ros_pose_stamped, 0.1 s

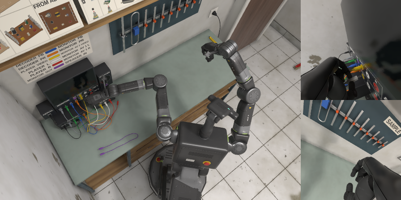R 501 58 529, 0 0 -100, 87 50 0, 8, tips 18 31 106, 18 64 108, 7 43 74, -10 40 66, -22 39 60. L 269 762 188, 20 51 -84, 67 -69 -26, 1, tips 18 -35 107, 19 -57 108, 7 -45 63, -10 -43 56, -22 -41 51. Base. Camera -378 325 1604, 45 1 -89, 15 -99 6
right_pose: {position: {x: 0.5009, y: 0.0582, z: 0.5285}, orientation: {x: 0.501, y: 0.866, z: 0.000, w: 0.000}}
right_gripper: {position: 0.0080}
right_thumb: {thumb_x: 0.0175, thumb_y: 0.0306, thumb_z: 0.1062}
right_index: {index_x: 0.0180, index_y: 0.0638, index_z: 0.1080}
right_middle: {middle_x: 0.0066, middle_y: 0.0433, middle_z: 0.0743}
right_ring: {ring_x: -0.0099, ring_y: 0.0401, ring_z: 0.0664}
right_little: {little_x: -0.0216, little_y: 0.0390, little_z: 0.0599}
left_pose: {position: {x: 0.2686, y: 0.7620, z: 0.1881}, orientation: {x: -0.901, y: -0.329, z: -0.188, w: 0.213}}
left_gripper: {position: 0.0010}
left_thumb: {thumb_x: 0.0182, thumb_y: -0.0350, thumb_z: 0.1066}
left_index: {index_x: 0.0187, index_y: -0.0567, index_z: 0.1081}
left_middle: {middle_x: 0.0066, middle_y: -0.0452, middle_z: 0.0629}
left_ring: {ring_x: -0.0104, ring_y: -0.0428, ring_z: 0.0559}
left_little: {little_x: -0.0221, little_y: -0.0413, little_z: 0.0508}
base: {forward: 0.0000, left: 0.0000, turn_left: 0.000}

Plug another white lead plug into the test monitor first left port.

right_pose: {position: {x: 0.5008, y: 0.0582, z: 0.5285}, orientation: {x: 0.501, y: 0.866, z: 0.000, w: 0.000}}
right_gripper: {position: 0.0084}
right_thumb: {thumb_x: 0.0176, thumb_y: 0.0309, thumb_z: 0.1059}
right_index: {index_x: 0.0181, index_y: 0.0639, index_z: 0.1081}
right_middle: {middle_x: 0.0066, middle_y: 0.0433, middle_z: 0.0745}
right_ring: {ring_x: -0.0099, ring_y: 0.0402, ring_z: 0.0665}
right_little: {little_x: -0.0213, little_y: 0.0391, little_z: 0.0595}
left_pose: {position: {x: 0.2720, y: 0.7643, z: 0.1840}, orientation: {x: -0.901, y: -0.329, z: -0.189, w: 0.213}}
left_gripper: {position: 0.0000}
left_thumb: {thumb_x: 0.0191, thumb_y: -0.0393, thumb_z: 0.1050}
left_index: {index_x: 0.0195, index_y: -0.0524, index_z: 0.1058}
left_middle: {middle_x: 0.0066, middle_y: -0.0452, middle_z: 0.0635}
left_ring: {ring_x: -0.0105, ring_y: -0.0430, ring_z: 0.0558}
left_little: {little_x: -0.0211, little_y: -0.0413, little_z: 0.0518}
base: {forward: 0.0000, left: 0.0001, turn_left: 0.000}
